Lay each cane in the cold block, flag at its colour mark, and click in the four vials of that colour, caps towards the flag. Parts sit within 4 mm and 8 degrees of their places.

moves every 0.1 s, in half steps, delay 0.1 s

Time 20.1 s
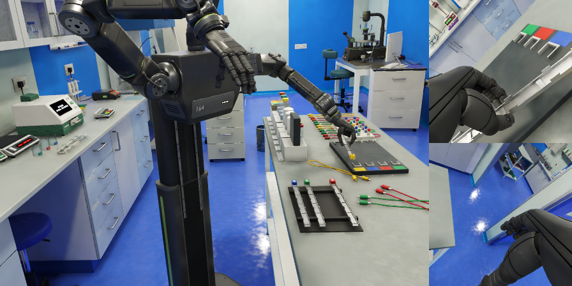C518 R511530443500600500568500426081t513490603i518589604m503590605r489590602l476588586e423487484 L637634628499600498400500509014t513474604i520448605m506448605r492465547l482465543e565548671

L502536512
hold
hold
hold
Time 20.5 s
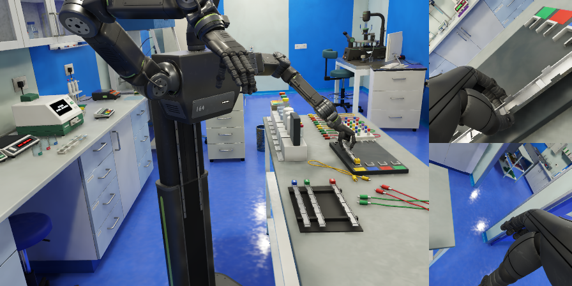C518 R511530443500600500568500426081t513490603i518589604m503590605r489590602l476588586e423487484 L638639630500600498400500503014t513474604i520448605m506448605r492465547l482465543e568548669

hold
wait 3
L498498498
hold
L496498498
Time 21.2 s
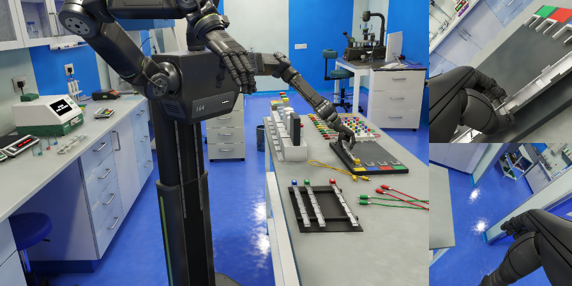C518 R511530443500600500568500426081t513490603i518589604m503590605r489590602l476588586e423487484 L638639630500600498400500503014t513474604i520448605m506448605r492465547l482465543e568548669

hold
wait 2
L500502502496500502500
L500506502494502502500e510496494
L500510502i500505498m499504499r499499499e514490492
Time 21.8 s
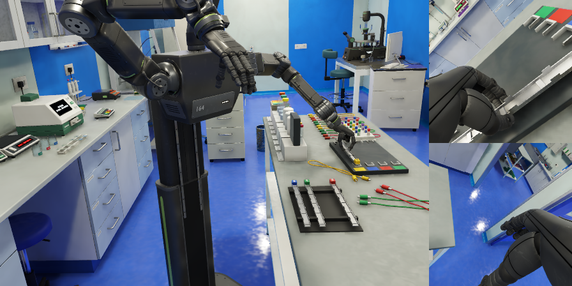C518 R511530443500600500568500426081t513490603i518589604m503590605r489590602l476588586e423487484 L638639630500600497400500503014t513474604i520448605m506448605r492465547l482465543e569548669

L500510500498502500500e516492490
L500508498e516490490
L498508494e514496490
L498506494496500500500e512494492
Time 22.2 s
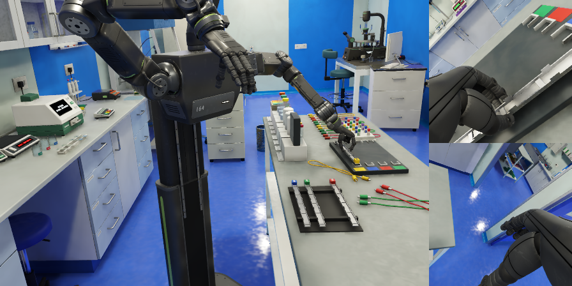C518 R511530443500600500568500426081t513490603i518589604m503590605r489590602l476588586e423487484 L638641630499600496400500504014t513475604i520448605m505448605r491464547l482465543e571547667

L496506496494500500500e506496496
L496504500494500500500e506496496
hold
hold
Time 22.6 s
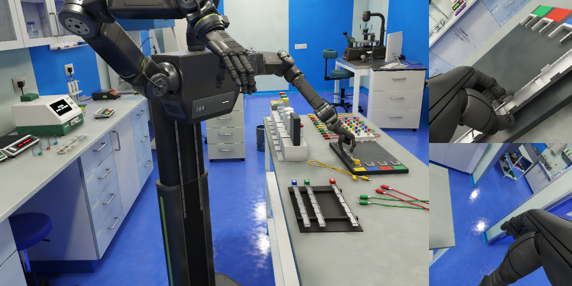C518 R511530443500600500568500426081t513490603i518589604m503590605r489590602l476588586e423487484 L638642629499600494400500504014t513475604i520448605m505448605r491464547l482465543e572546667

hold
hold
L498500502502500500500t500493498i499504499m500503499
L498502502504500500500t500498500i500501500m500501500
Lt500501500i500499500m500499500
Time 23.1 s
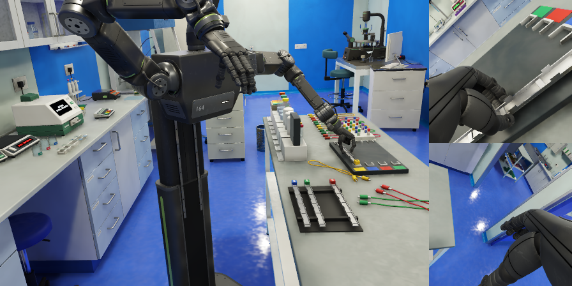C518 R511530443500600500568500426081t513490603i518589604m503590605r489590602l476588586e423486484 L638642629499600494400500504015t513475604i520448605m505448605r491464547l482465543e572546666

L498502502t500501500i500499500m500498500
Lt500501500i500498500m500497501
Lt500502500i500497500m500496501
Lt500506500i500494500m500491501r500501501l500500501
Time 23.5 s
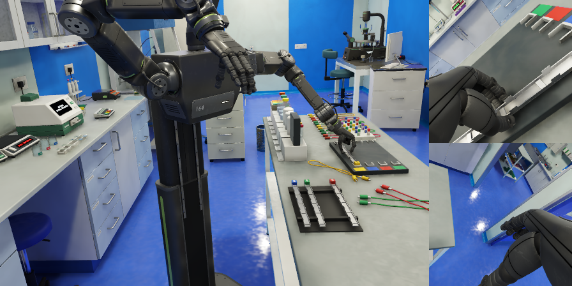C518 R511530443500600500568500426081t513490603i518589604m503590605r489590602l476588586e423486484 L638642629499600495400500504017t513477604i520446605m505447605r491464547l482465543e573546666

Lt500511500i500491500m500486501l500500502
Lt500511499m500486500r500502505l501502504
Lt500509499m500488500r500501504l501503504
Lt499500500i500499500m501492501l501501504
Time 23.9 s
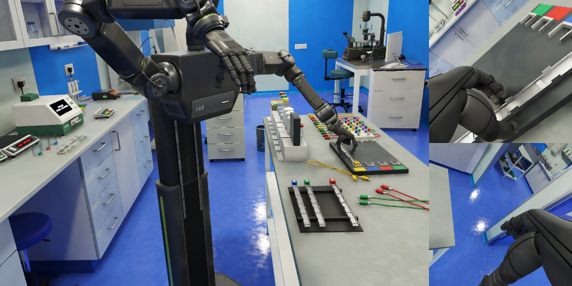C518 R511530443500600500568500426081t513490603i518589604m503590605r489590602l476588586e423486484 L638642629499600495400500504039t513488604i520438605m505435604r491466551l482467546e573546666

L498480502500502500500t500500501i499495500m501491500r500500502l500500503e498486504
L498444500500508500500i499494500m501493501e484468516
L496420494500520498500i500496500m500498500r500500502e474454524
L492414486500536498500i500499500m500505501
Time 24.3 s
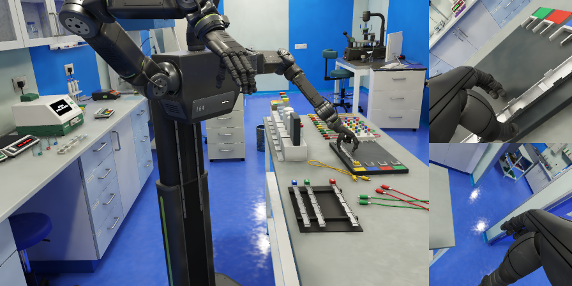C518 R511530443500600500568500426081t513490603i518589604m503590605r489590602l476588586e423486484 L638637629499600495400500507046t513488605i520433605m506427605r491466553l482467549e571543668

L486426472502546498500r500500502l501500501
L482444456502554498500m500504500
L480462444502556498500m500502500
L476478436500556498500r500500501
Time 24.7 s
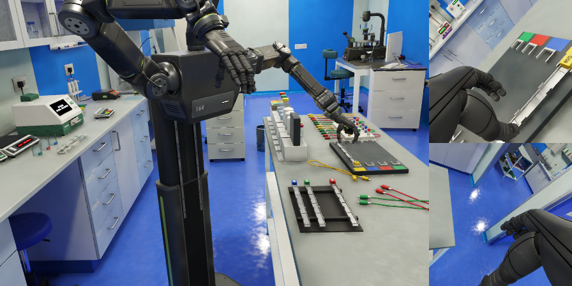C518 R511530443500600500568500426081t513490603i518589604m503590605r489590602l476588586e423486484 L636627624499600496405500532043t513488605i520433605m506433605r491466555l482467550e569536669

L474488432500556498500
L472494430500556498500
L472496432500556498500
L472498432500554498500e538480466
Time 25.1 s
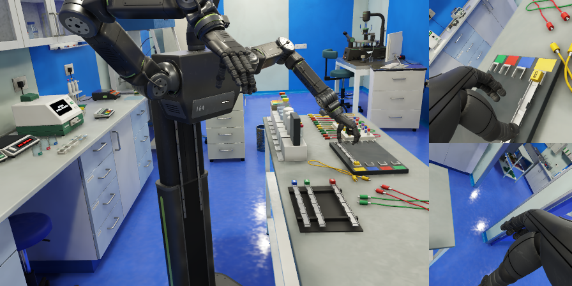C518 R511530443500600500568500426081t513490603i518589604m503590605r489590602l476588586e423486484 L633626615499600497417501555043t513488605i520433605m506433605r491466555l482467550e572533666

L472500430500554498500e538484464
L472500430500554498500
L472500430500556498500
L470498430500556498500
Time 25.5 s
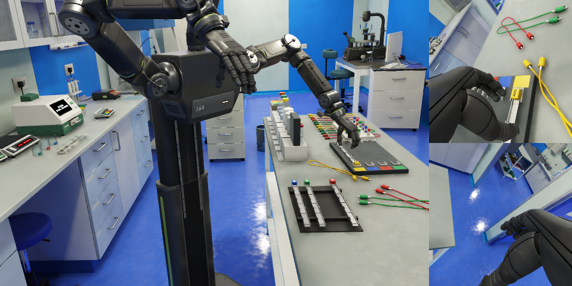C518 R511530443500600500568500426081t513490603i518589604m503590605r489590602l476588586e423486484 L629626603499600498438501579043t513488605i520433605m506433605r491466555l482467550e579531661

L470496430500558498500
L470496430500558498500
L470498430500558500500
L472498430500556500500
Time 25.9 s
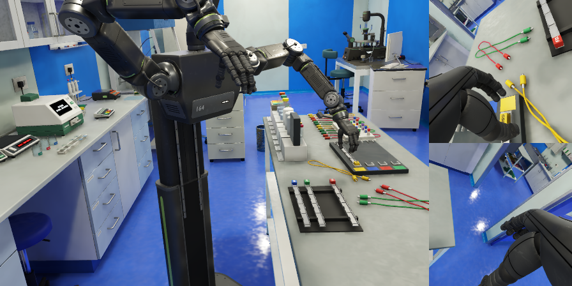C518 R511530443500600500568500426081t513490603i518589604m503590605r489590602l476588586e423486484 L625626594499600499461501592043t513488605i520433605m506433605r491466555l482467550e580535660

L472498430500556500500
L472498430500556498500
L472496430500556498500
L470498432502556498500
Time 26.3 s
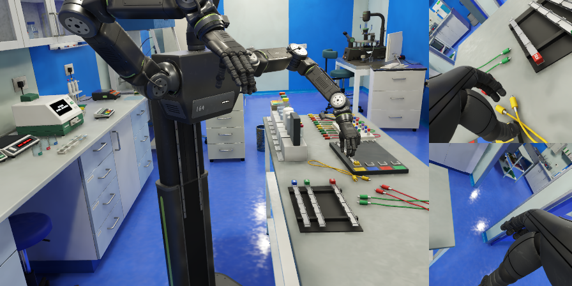C518 R511530443500600500568500426081t513490603i518589604m503590605r489590602l476588586e423486484 L621626582500600500493500600043t513488605i520433605m506433605r491466555l482467550e585541655

L472498432502556498500
L472498432502556498500
L472498430500556498500
L472498432500554498500
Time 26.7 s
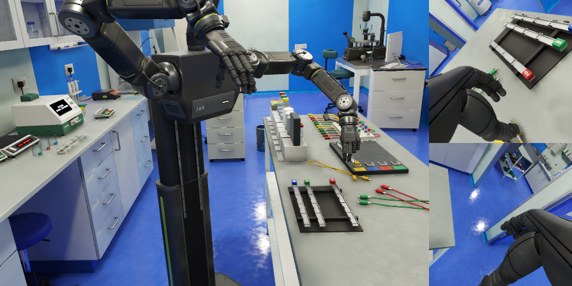C518 R511530443500600500568500426081t513490603i518589604m503590605r489590602l476588586e423486484 L617626572500600501519499598043t513488605i520433605m506433605r491466555l482467550e589545650

L472498432500554498500
L472498432502554498500
L472498432502556498500
L472498432502556498500
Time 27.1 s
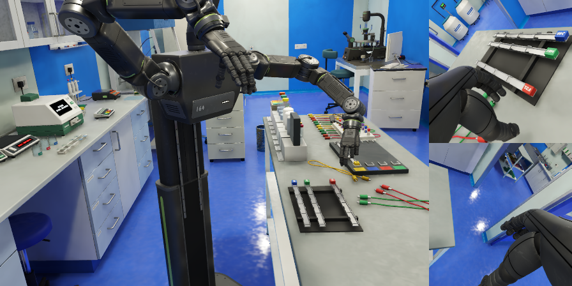C518 R511530443500600500568500426081t513490603i518589604m503590605r489590602l476588586e423486484 L613626561502600501550498587043t513488605i520433605m506433605r491466555l482467550e594551639

L474498430500556498500
L472498432500556498500
L472498432500554498500
L472498432502554498500e518522410
